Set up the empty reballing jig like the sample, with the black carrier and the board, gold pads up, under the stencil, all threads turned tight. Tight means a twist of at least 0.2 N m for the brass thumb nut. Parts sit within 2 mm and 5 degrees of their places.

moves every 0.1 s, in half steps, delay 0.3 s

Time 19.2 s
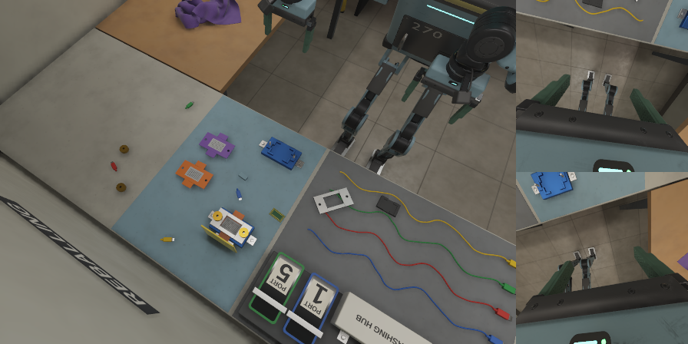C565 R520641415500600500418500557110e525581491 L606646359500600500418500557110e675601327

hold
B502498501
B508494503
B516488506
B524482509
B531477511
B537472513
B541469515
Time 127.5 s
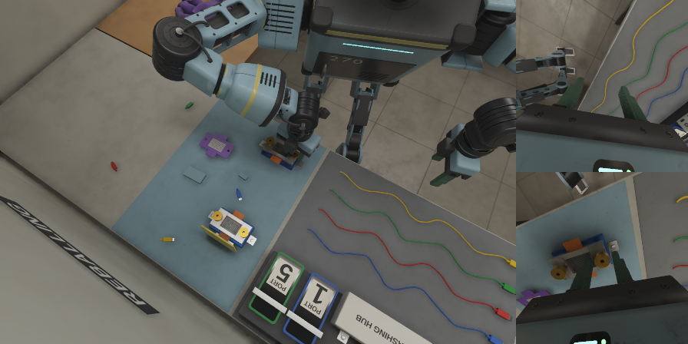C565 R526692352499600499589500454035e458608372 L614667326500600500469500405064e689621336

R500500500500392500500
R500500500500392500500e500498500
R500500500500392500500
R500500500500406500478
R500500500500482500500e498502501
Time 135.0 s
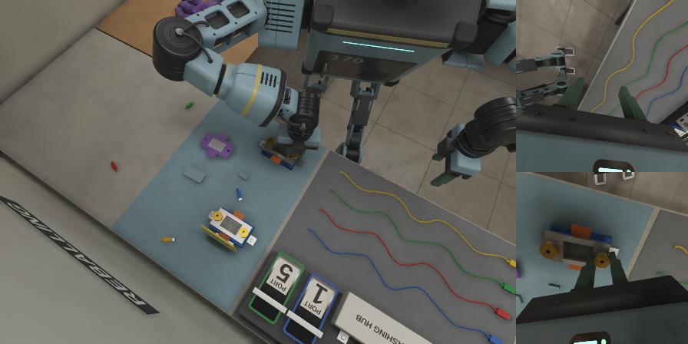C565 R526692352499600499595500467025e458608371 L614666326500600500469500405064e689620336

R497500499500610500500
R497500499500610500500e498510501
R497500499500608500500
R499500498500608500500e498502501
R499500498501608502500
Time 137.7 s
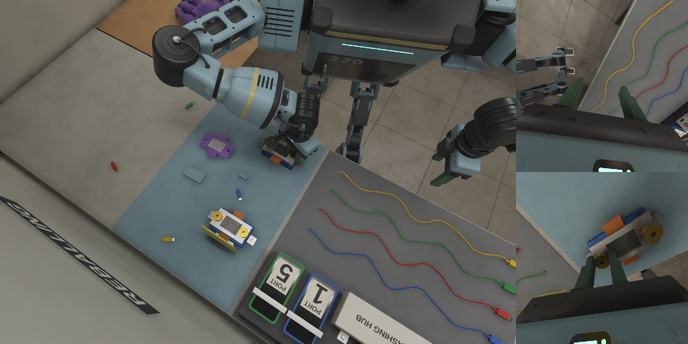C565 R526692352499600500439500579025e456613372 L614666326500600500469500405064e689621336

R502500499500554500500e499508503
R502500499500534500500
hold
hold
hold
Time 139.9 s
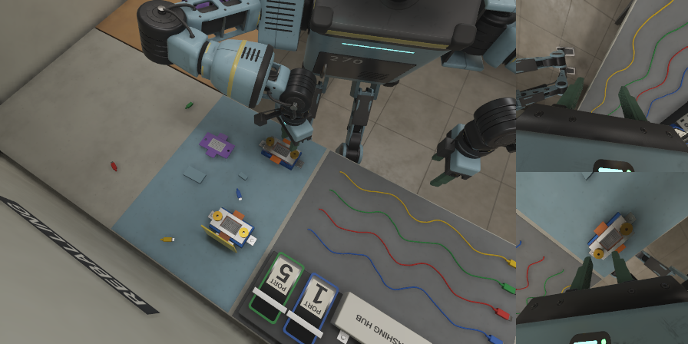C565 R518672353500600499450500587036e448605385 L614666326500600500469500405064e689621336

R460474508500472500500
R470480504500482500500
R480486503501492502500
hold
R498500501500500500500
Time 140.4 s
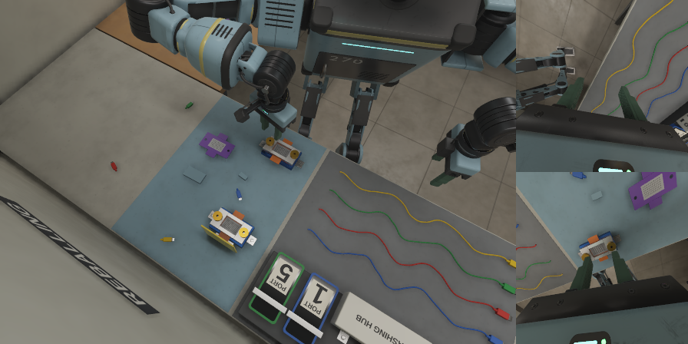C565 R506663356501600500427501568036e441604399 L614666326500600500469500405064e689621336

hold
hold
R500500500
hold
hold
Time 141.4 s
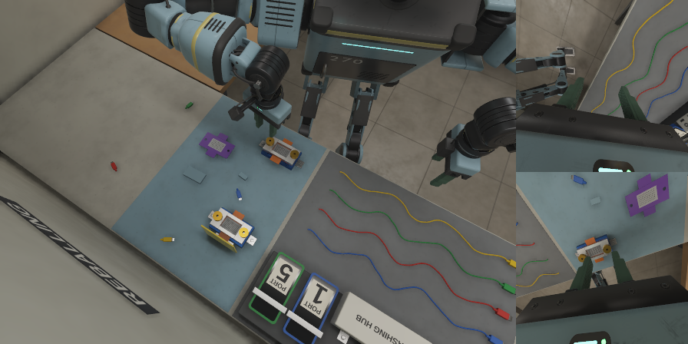C565 R504662356500600500425500567036e441604400 L614666326500600500469500405064e689621336

hold
hold
hold
hold
hold
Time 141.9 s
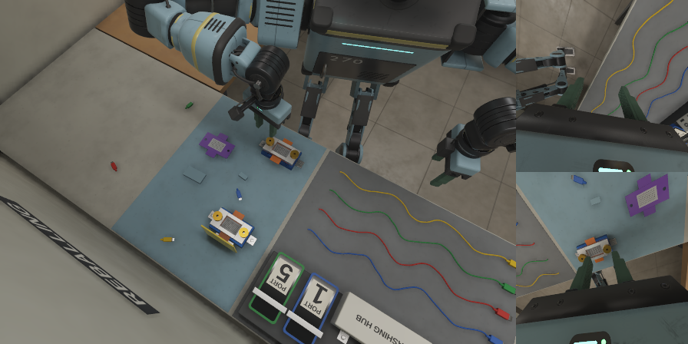C565 R504662356500600500425500567036e441604400 L614666326500600500469500405064e689621336

done
